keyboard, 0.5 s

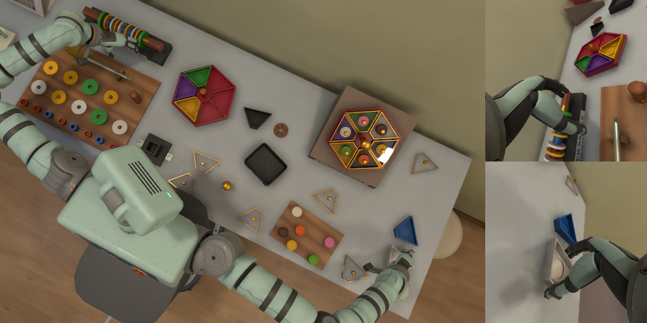R 537 1257 -137, 18 96 -19, 71 1 70, 74, tips 13 -4 104, 20 83 106, 5 82 105. L -352 1127 529, 0 100 0, -96 0 -29, 67, tips 13 1 104, 20 -79 105, 6 -79 105. Base. Camera 1279, 2 99 16, 100 -2 0

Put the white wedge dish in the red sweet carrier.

R> x13 thumb 0 8 0 index 0 -6 0 middle 0 -5 0
